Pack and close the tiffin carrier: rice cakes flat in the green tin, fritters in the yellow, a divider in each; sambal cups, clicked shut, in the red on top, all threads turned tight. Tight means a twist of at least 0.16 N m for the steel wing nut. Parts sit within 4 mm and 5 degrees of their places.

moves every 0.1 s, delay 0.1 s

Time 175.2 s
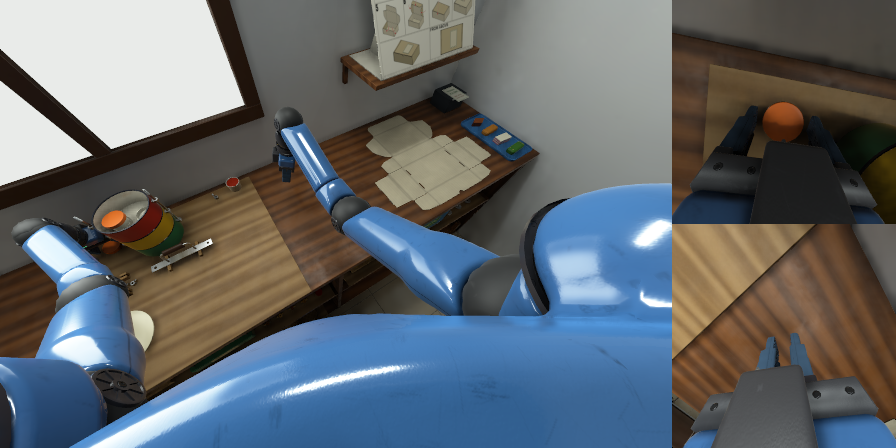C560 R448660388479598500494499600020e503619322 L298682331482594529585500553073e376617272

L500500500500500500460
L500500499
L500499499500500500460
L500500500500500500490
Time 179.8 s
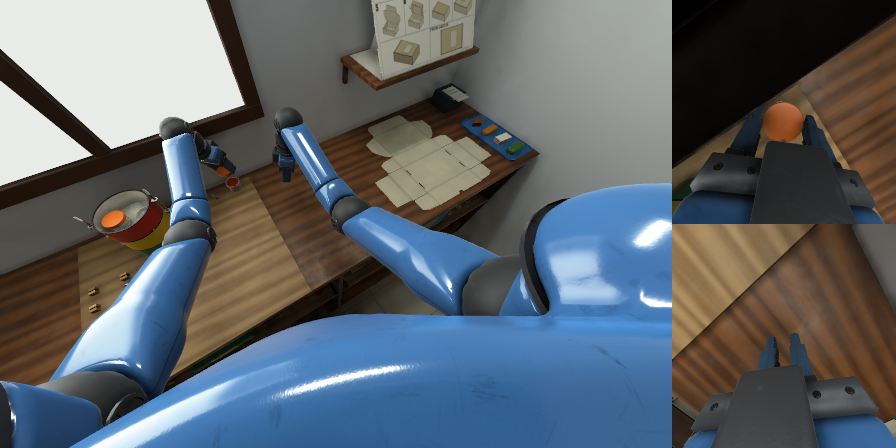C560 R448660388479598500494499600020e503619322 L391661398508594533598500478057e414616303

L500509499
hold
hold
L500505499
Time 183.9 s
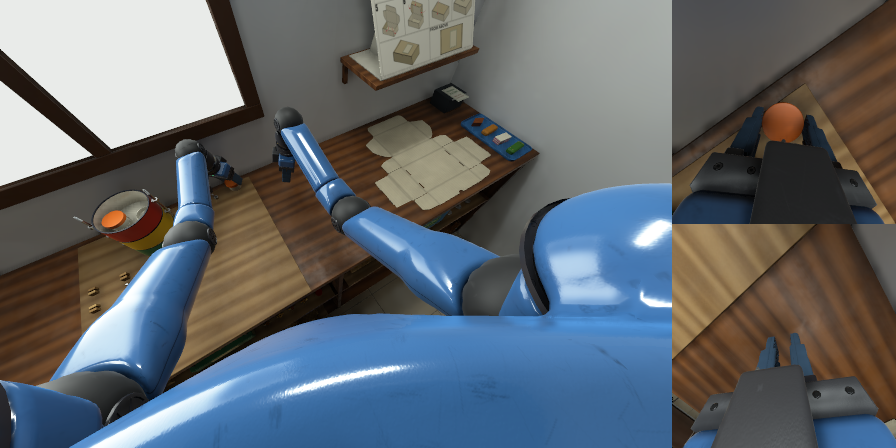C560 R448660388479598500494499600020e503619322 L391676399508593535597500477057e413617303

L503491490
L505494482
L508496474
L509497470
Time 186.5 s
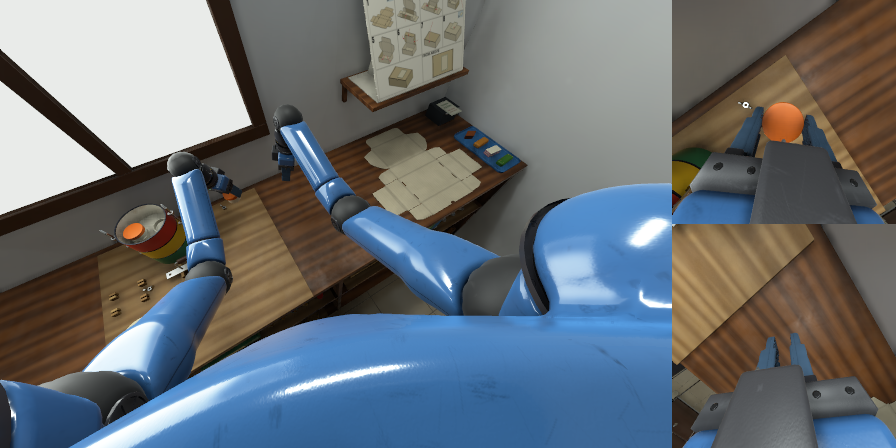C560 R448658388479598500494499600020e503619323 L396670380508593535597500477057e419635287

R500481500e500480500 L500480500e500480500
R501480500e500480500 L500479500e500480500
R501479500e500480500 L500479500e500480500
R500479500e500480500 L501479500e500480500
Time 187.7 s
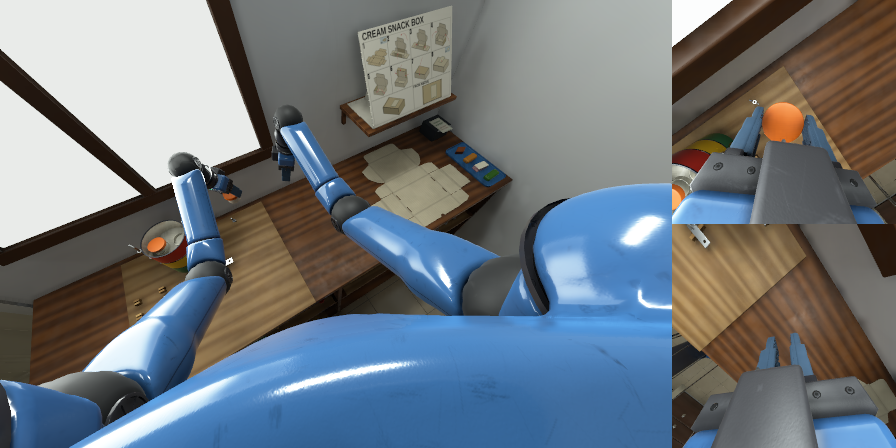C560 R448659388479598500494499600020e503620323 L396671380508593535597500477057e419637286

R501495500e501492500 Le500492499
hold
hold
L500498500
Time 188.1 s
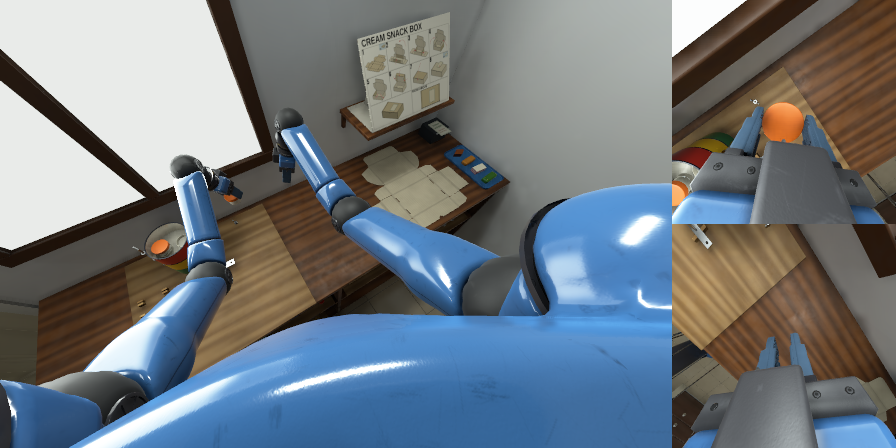C560 R449660388479598500494499600020e503619322 L396673380508593535597500477057e419636286

hold
hold
L495498495500502500500
L488497491500505500500
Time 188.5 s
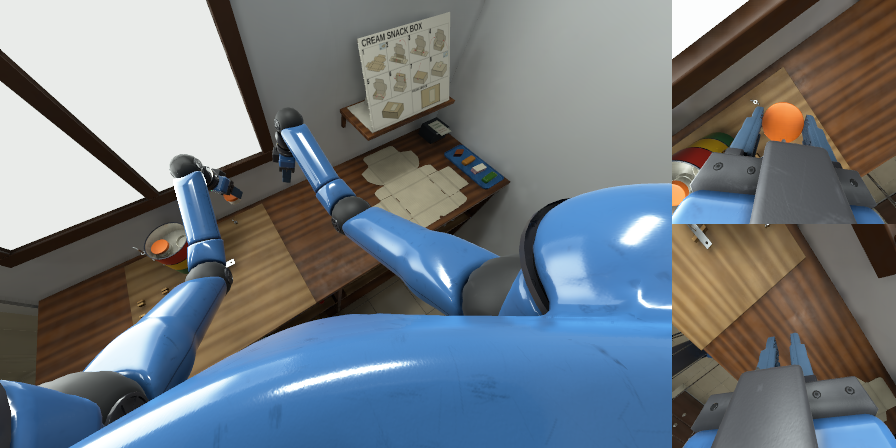C560 R448660388479598500494499600020e503619322 L395672379508593535597500476057e418636286

L480496486500509500500
L473495481500512500500
L465493476499515500500
L458492472499518500500
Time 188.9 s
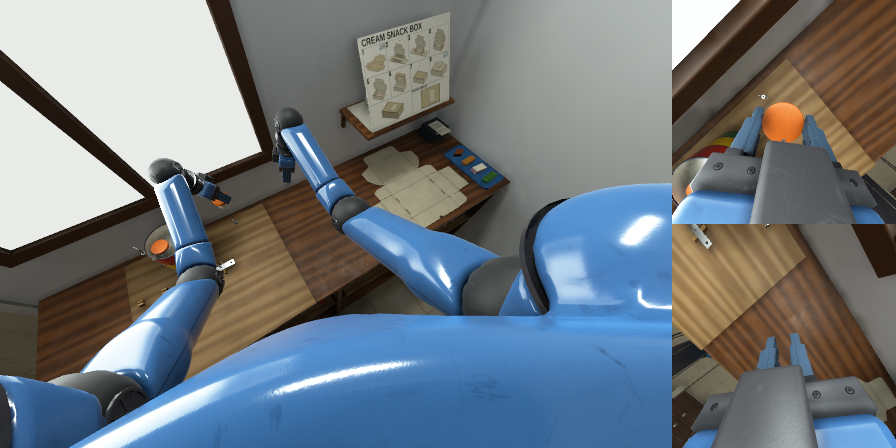C560 R449660388479598500494499600020e503619322 L384670371514594532591500459057e412635284

L455492469500519500500
L455492468500519500500
L455492468499519500500
L455492469499520501500
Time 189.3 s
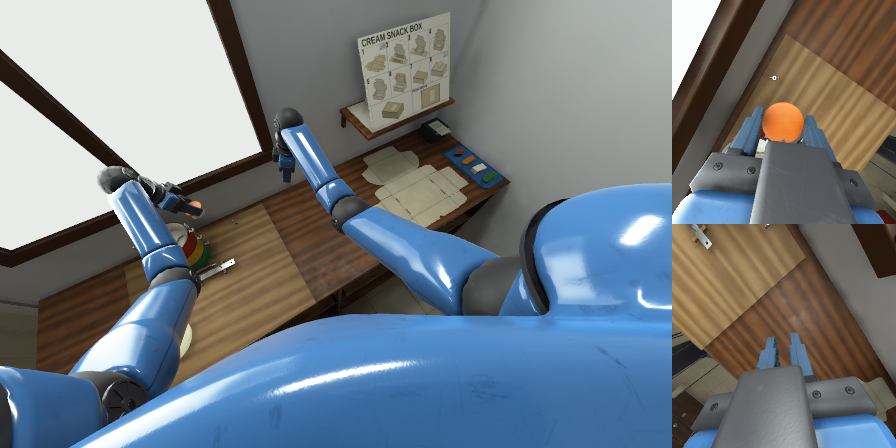C560 R449660388479598500494499600020e504619322 L364667357523594527575500434057e400631281

L459498472499518501500
L464505475500515500500
L474513482500511500500
L484520489500507501500
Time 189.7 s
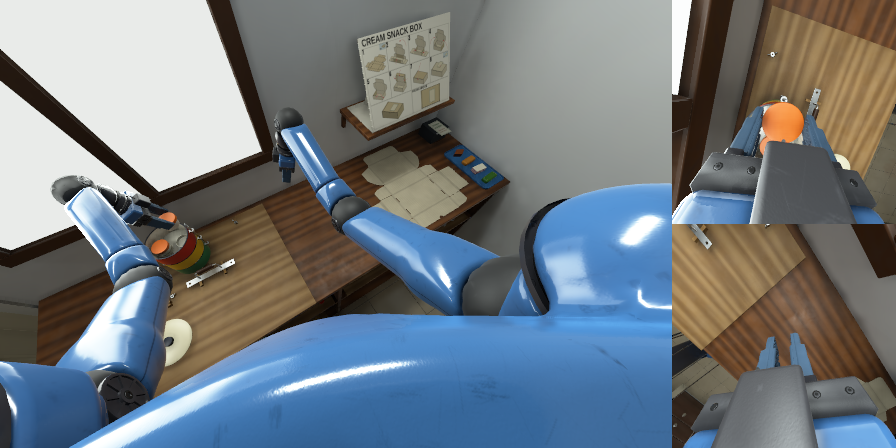C560 R449660388479598500494499600020e504619322 L348669346529594520558500419057e389625280

L493520495500504501500
L498516498
L500508499
hold
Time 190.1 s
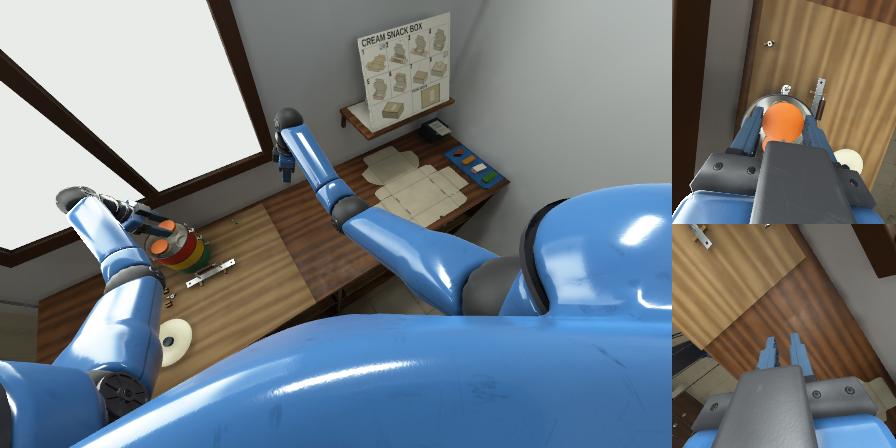C560 R449660388479598500494499600020e503619322 L346676345529594519555500417057e388624280

hold
L500507500
L500516500501500500500
L500522500
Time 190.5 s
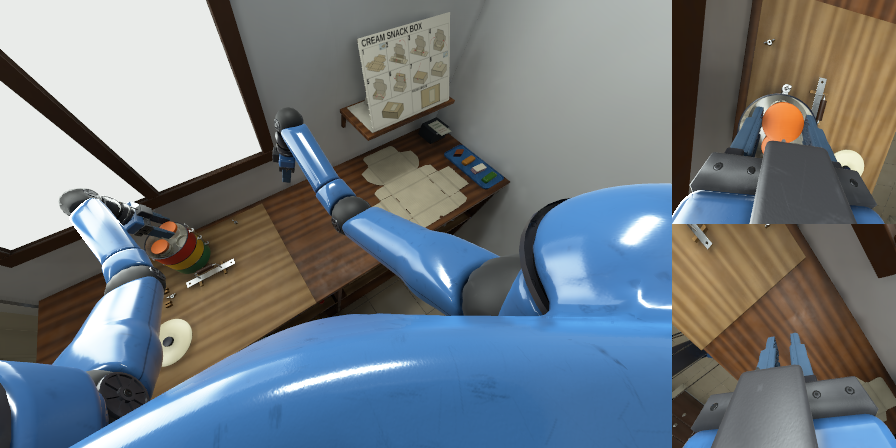C560 R449660388479598500494499600020e503619322 L346680345529594520555500417057e388624280

L500524500
L500521500
L500516500
R500499499 L500509500
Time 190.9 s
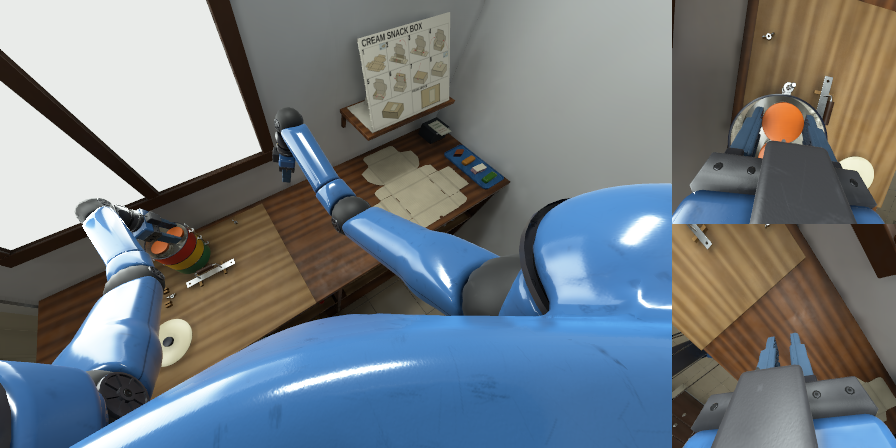C560 R449660388479598500494499600020e504619322 L346689345529594520555500417057e388623280

hold
hold
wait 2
L501501499
L501504499
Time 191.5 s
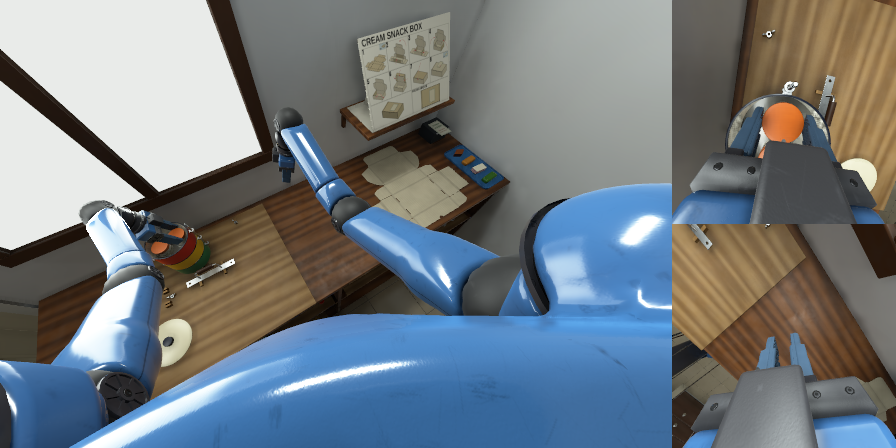C560 R448660388479598500494499600020e503619322 L346690345529594520555501417057e388624280

L500505499501500499500
L500505500
L500505500
L500505500
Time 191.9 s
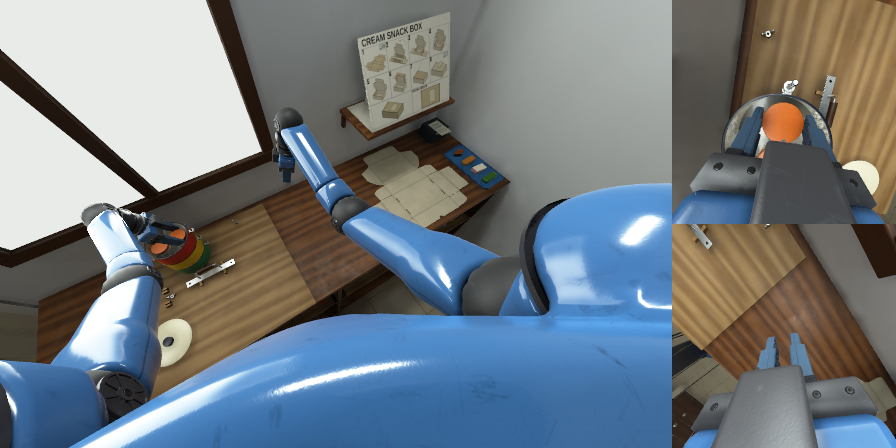C560 R448660388479598500494499600020e503619322 L346693345530593521555501417057e387623280

L500504500
L500503500
hold
hold
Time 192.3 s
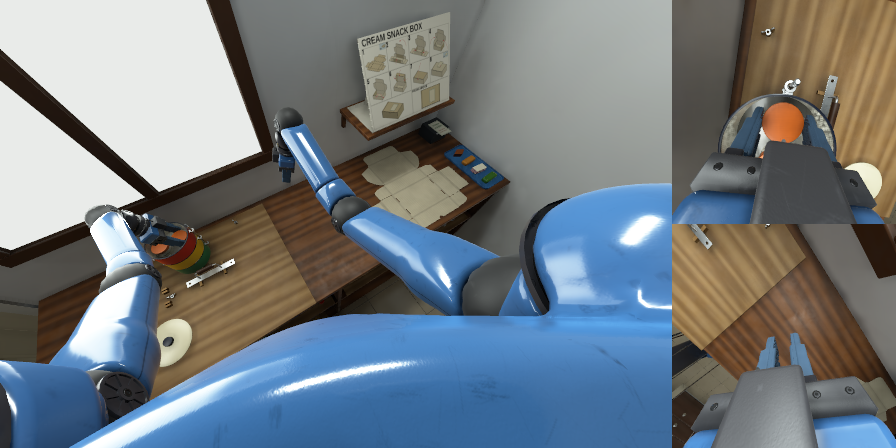C560 R448660388479598500494499600020e503619322 L346695345530593521555501417057e387622280

L501499499500500500510
L501499499500500500506
hold
hold
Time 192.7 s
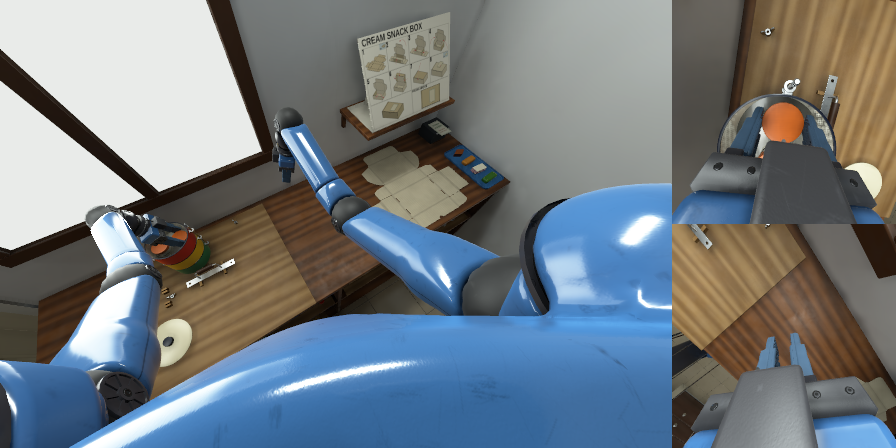C560 R448660388479598500494499600020e503619322 L346695345529593521555501417057e387623280

hold
hold
hold
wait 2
L500492500
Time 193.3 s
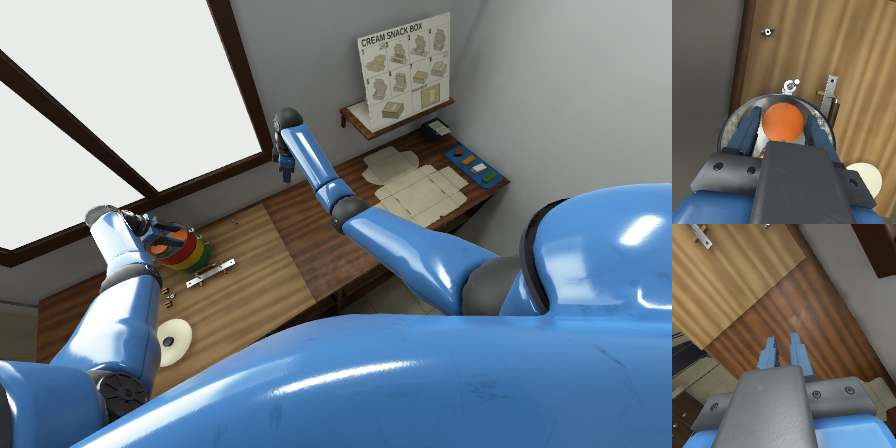C560 R448660388479598500494499600020e503619322 L346695345530593521555501417063e387623280

L500485500
L500480500
L500479499
L500481499499499500500
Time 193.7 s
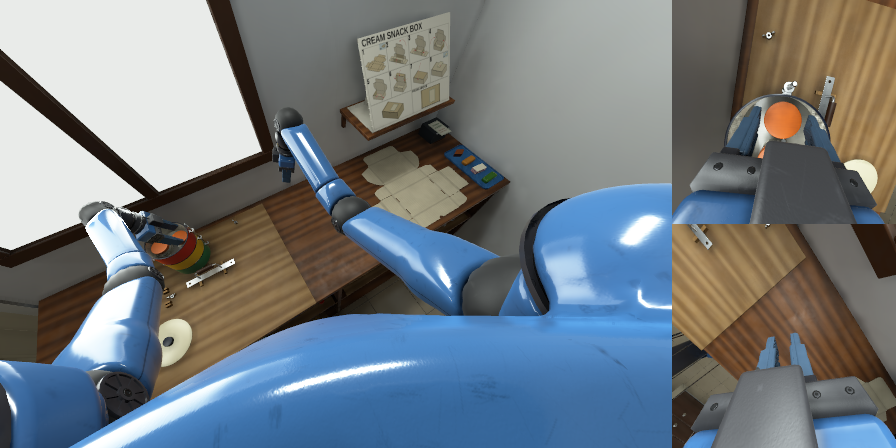C560 R448660388479598500494499600020e503619322 L346688345529593521555501417063e388624279

L501485498499497501500
L503489491499495502500
L506493481498494502489
L509497470498492502500
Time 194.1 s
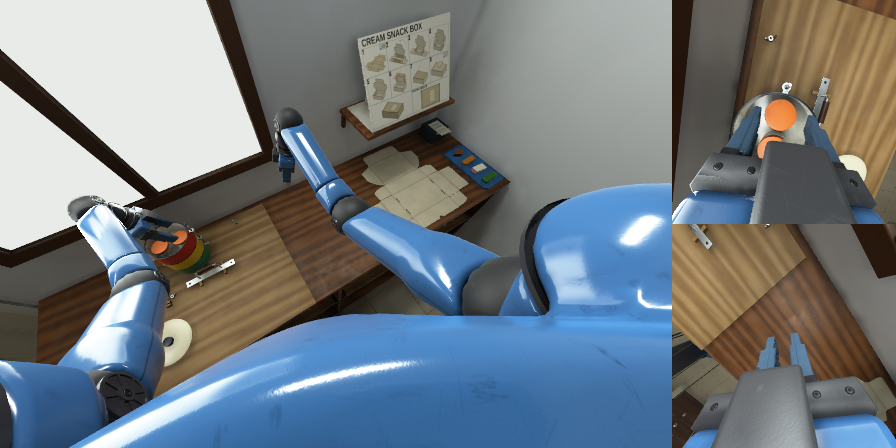C560 R448660388479598500494499600020e503619322 L347682342526594521560501420063e392630275

L511499460497490503500
L513503452497488504500
L513506448496487504500
L509512447495487503500
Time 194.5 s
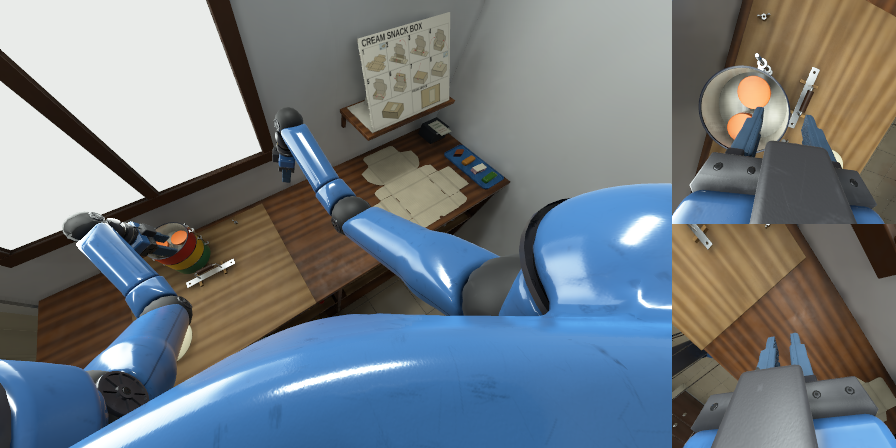C560 R448660388479598500494499600020e503619322 L352682324517596521572502431052e404644261

L504517447495487503500
L499524449495487502500
L494528451494487502500
L491531453494487502500
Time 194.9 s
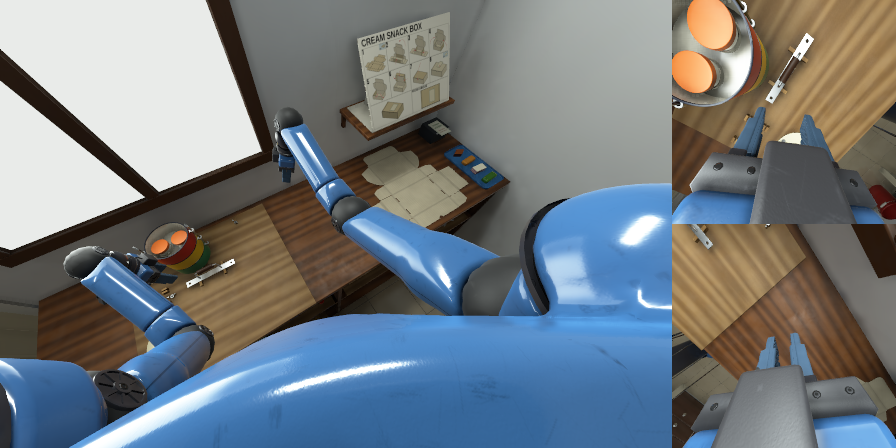C560 R448660388479598500494499600020e503619322 L353689304510598517583501445052e412650251

L490532454494487502500
L490532454494487502500
L490532454494487502500
L490532456494488502500
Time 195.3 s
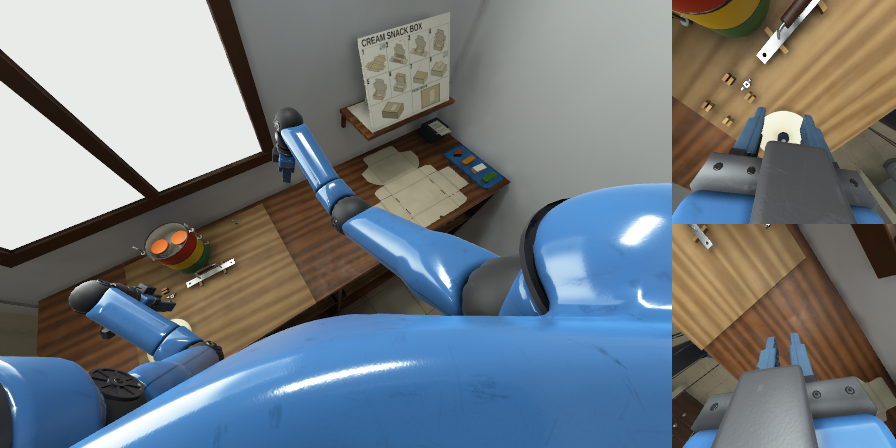C560 R448660388479598500494499600020e503619322 L349705281504599509593499465052e419653242

L490530458494488502500
L492526463495489502500
L493521469496492502500
L495515478497494501500
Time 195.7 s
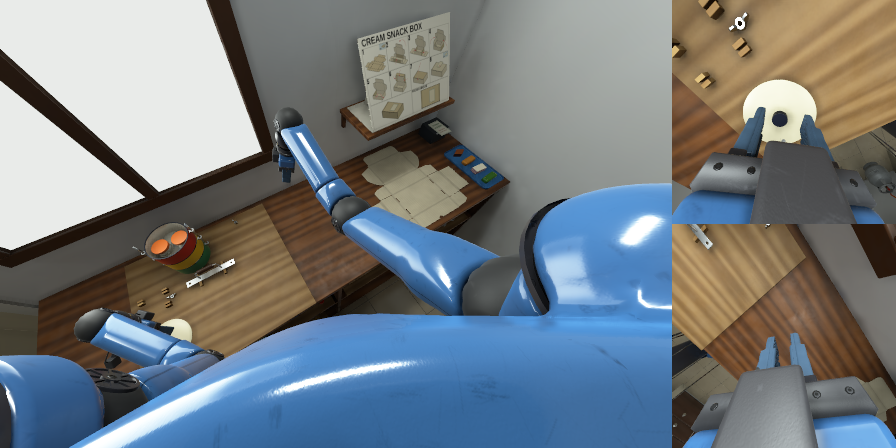C560 R448660388479598500494499600020e503619322 L345717264501600502598499481052e421654238

L497509486498496501500
L498504493
hold
hold
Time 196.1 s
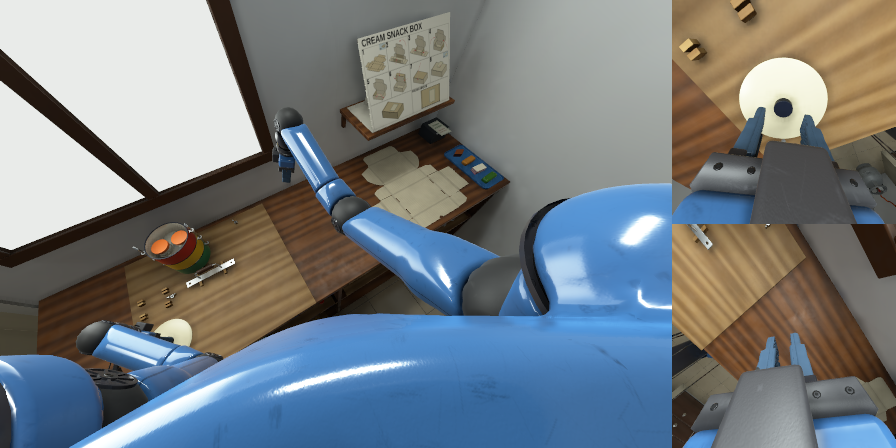C560 R448660388479598500494499600020e503619322 L344721258500600500599500486052e421654238

hold
hold
L500506500
L500512500
L500516499
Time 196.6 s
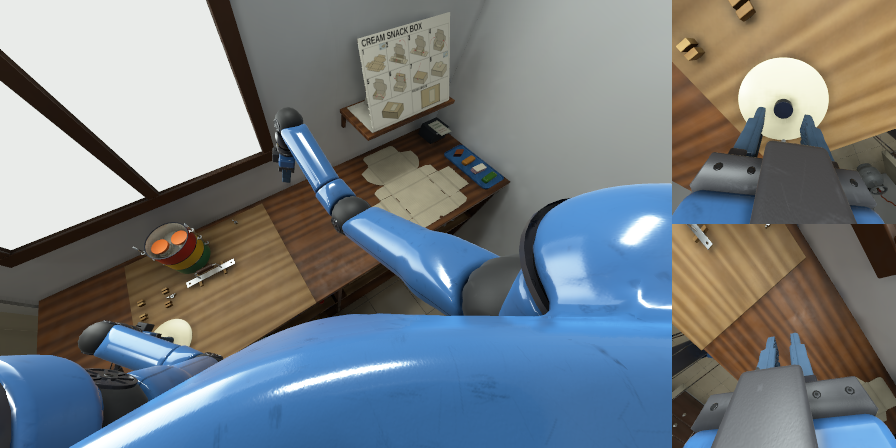C560 R448660388479598500494499600020e503619322 L344723258500600500599500486052e421654238

L500517499
L500515500
L500511500
L500506500
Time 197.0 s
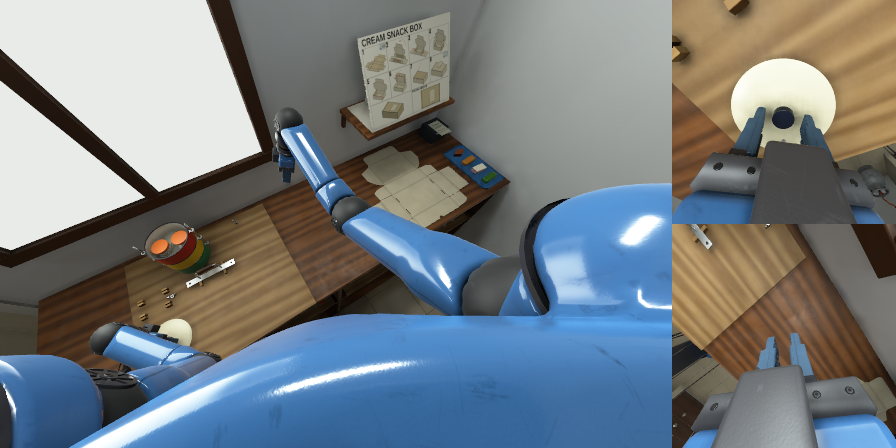C560 R448660388479598500494499600020e503619322 L344730258500600500599500486052e419653238

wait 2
L500500500500500500460
L500500500500500500460
L500500500500500500460
L500500500500500500460
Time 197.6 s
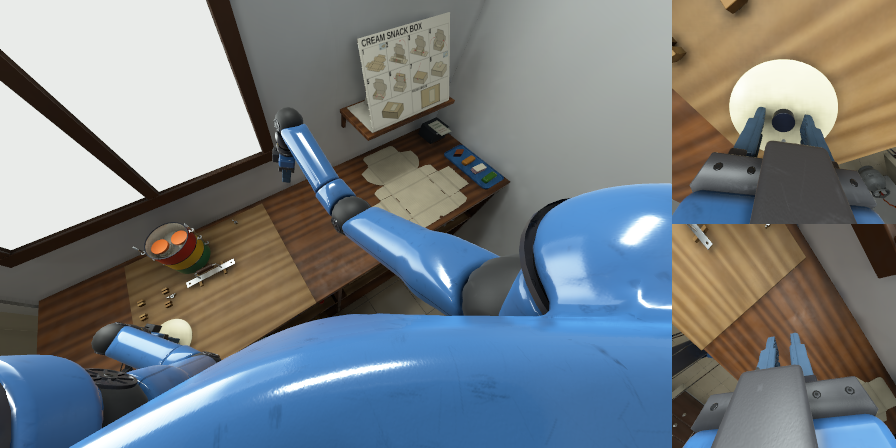C560 R448660388479598500494499600020e503619322 L344731258500600500599500486041e419653238

L500499499500500500467
hold
L501500500
hold
hold
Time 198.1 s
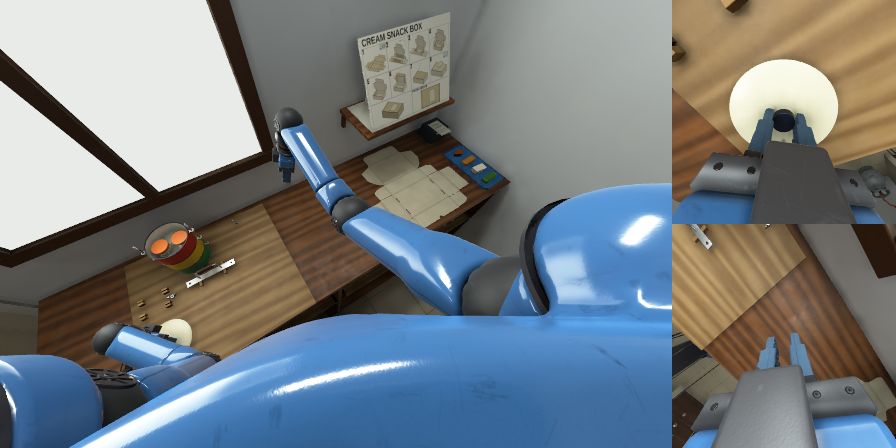C560 R448660388479598500494499600020e503619322 L344731258500600500599500486031e419653238

hold
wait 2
L500492501
L500485504
L502480512501501501500
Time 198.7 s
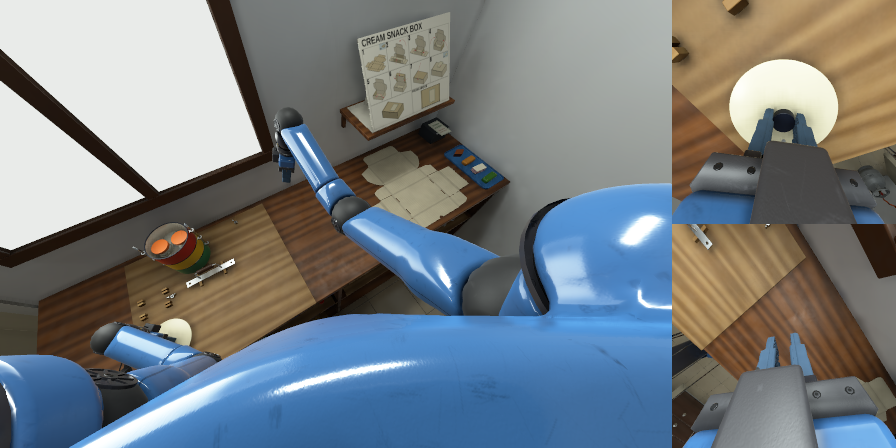C560 R448660388479598500494499600020e504619322 L344728259500600500599500486031e420653238

L504476520501503501500
L506469529501504502500
L507464535502504502500
L508462538502505502500
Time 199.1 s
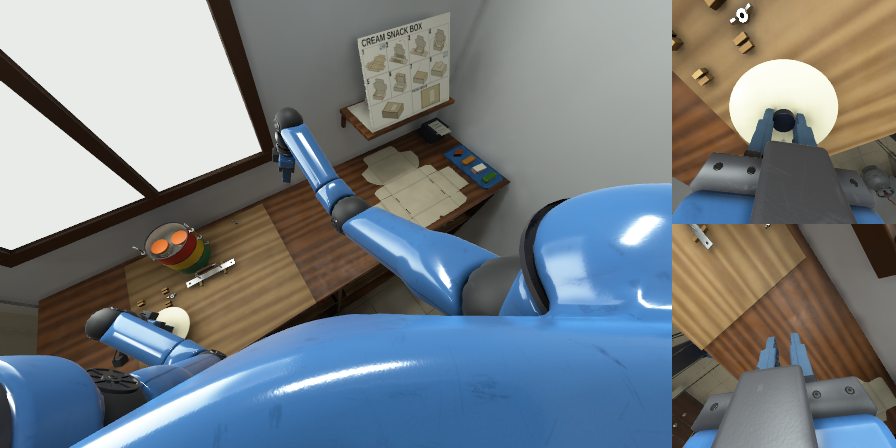C560 R448660388479598500494499600020e503619322 L346715271497600502598503481031e422654240

L508461539502505502500
L507461539502505502500
L507460539503506502500
L507460539503506502500
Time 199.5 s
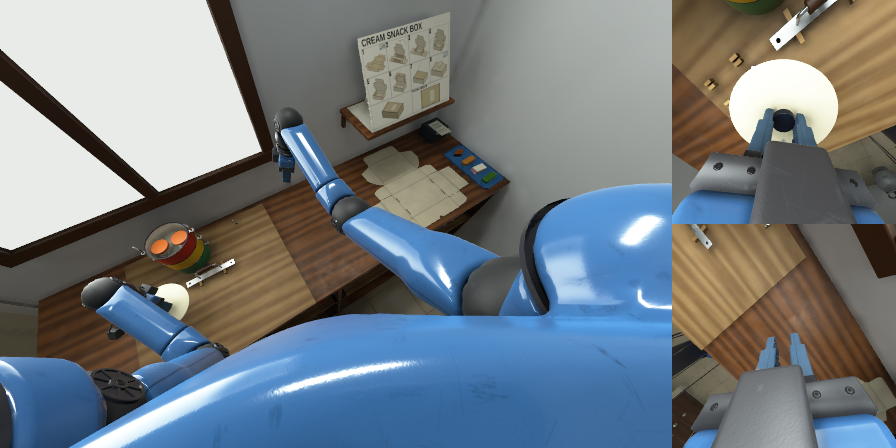C560 R448660388479598500494499600020e503619322 L350697288493600505596508473031e421653244

L507461540502505502500
L505463542501505502500
L501466544501505501500
L494473546500506499500
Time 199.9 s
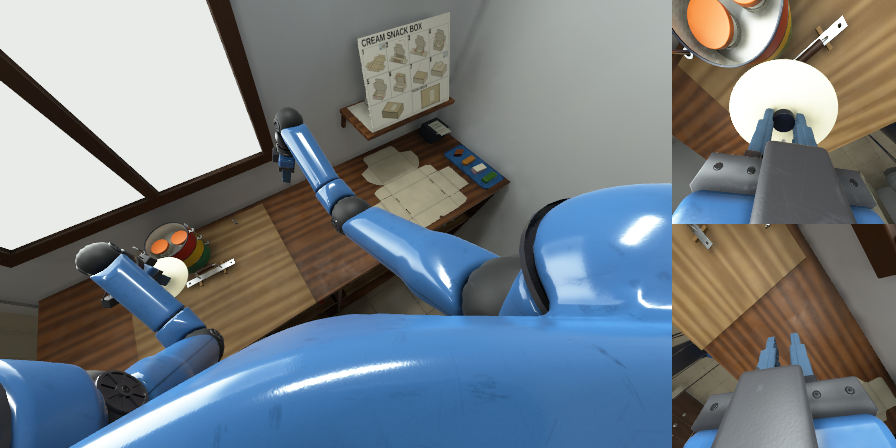C560 R448660388479598500494499600020e503619322 L351681307491599508593511465031e414650254

L487480548498506498500
L481489549497505497500
L478495547497505497500
R500500500 L479497540497505497500
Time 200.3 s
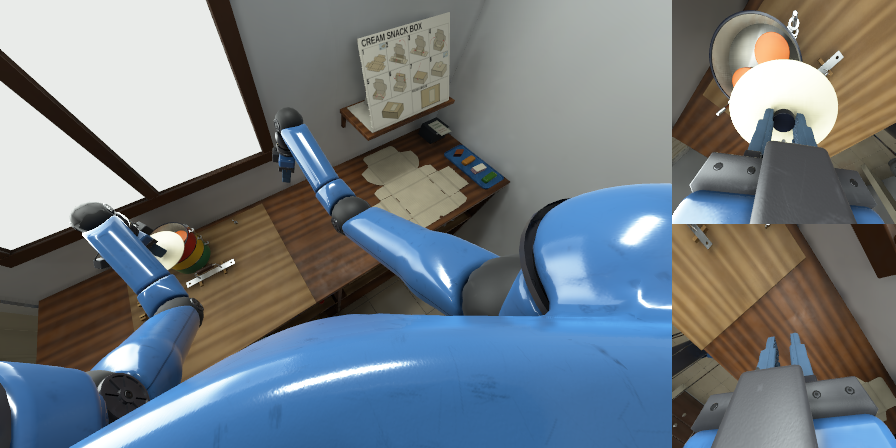C560 R448660388479598500494499600020e504619322 L344676328496600504590505457030e401638271

L482498532497504497500
L487499523498502498500
L492499514499501499500
L496499506500501500500
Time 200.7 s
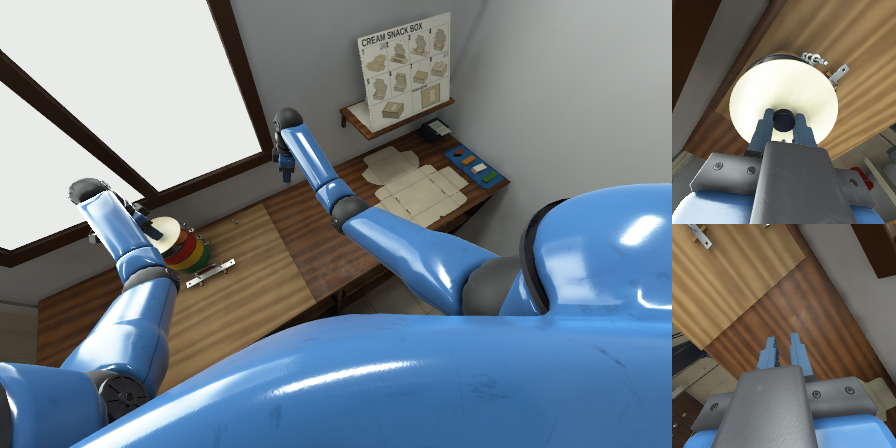C560 R448660388479598500494499600020e504619322 L338676339500600500589500454030e393626281

hold
hold
hold
L500500499
hold
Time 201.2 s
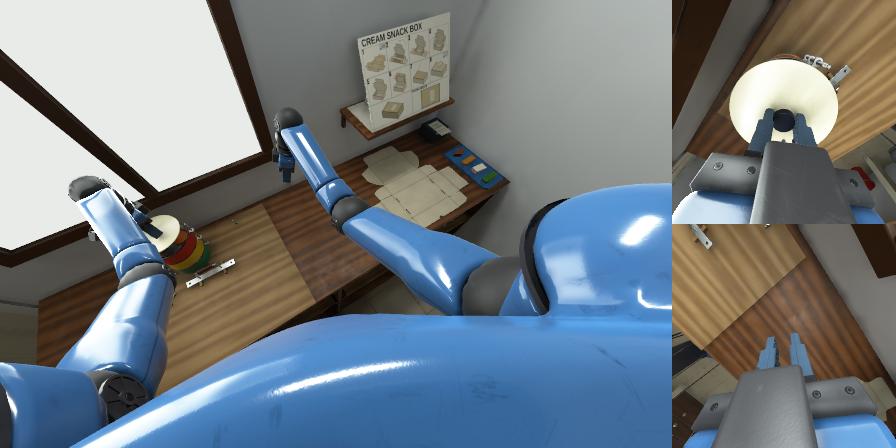C560 R448660388479598500494499600020e503619322 L338676339500600500588500453030e392626282

L500500499
L500500499
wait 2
L501503501
L502507502
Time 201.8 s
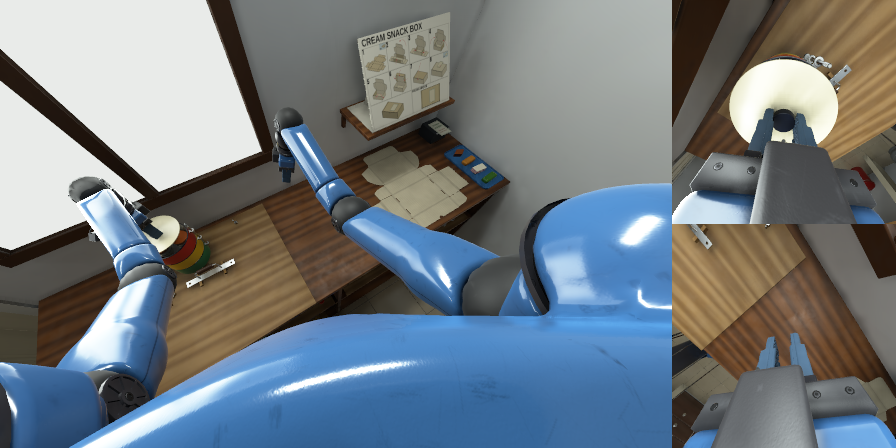C560 R448660388479598500494499600020e503619322 L337676339500600500588500453030e392626282

L502512501
L501515500
L500514500
L500511500
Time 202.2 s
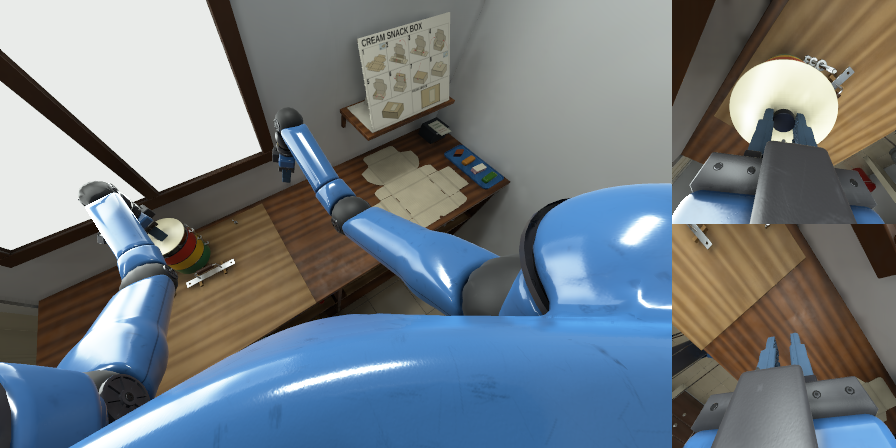C560 R448660388479598500494499600020e503619322 L338683340500600500588500453030e393626282

L500506499
hold
hold
L501499500
hold
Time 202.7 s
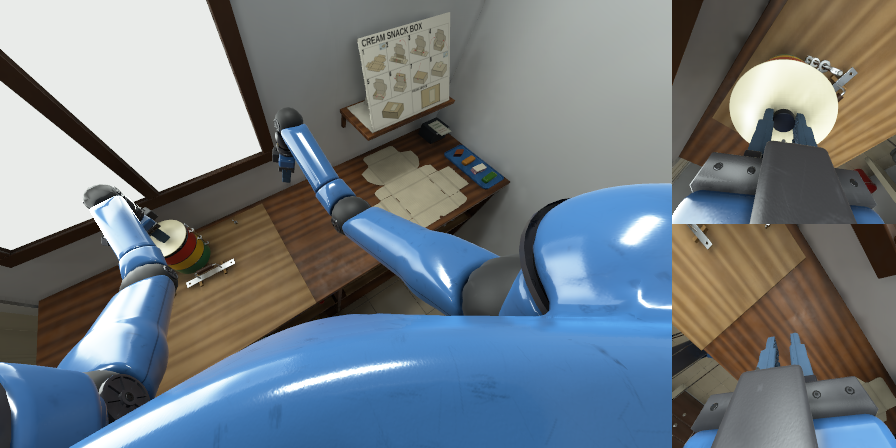C560 R448660388479598500494499600020e503619322 L338684340500600500588500453030e393626282

hold
L500499500
L500498501
hold
L501499500
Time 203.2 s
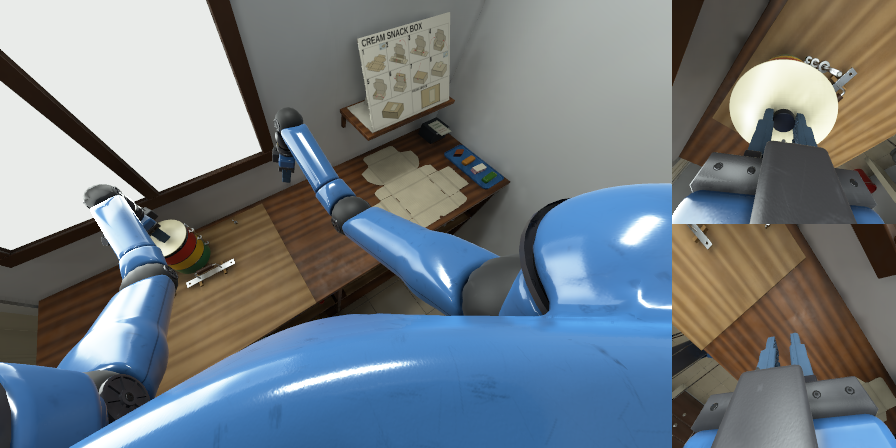C560 R448660388479598500494499600020e503619322 L338684340500600500588500453030e393626282

hold
hold
L500500499
L500503499
L500505498
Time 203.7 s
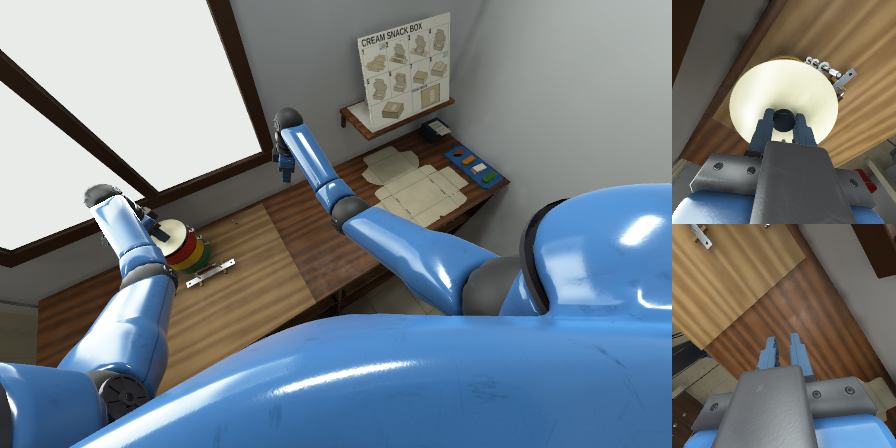C560 R448660388479598500494499600020e503619322 L338685340500600500588500453030e393626282

L500505499
L500505499
hold
hold
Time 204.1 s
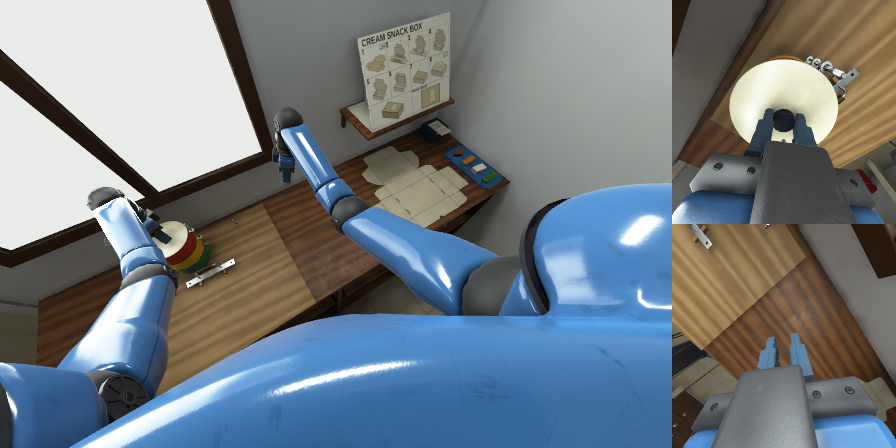C560 R448660388479598500494499600020e503619322 L338687340500600500588500453030e393626282

L500500500500500500520
hold
hold
hold
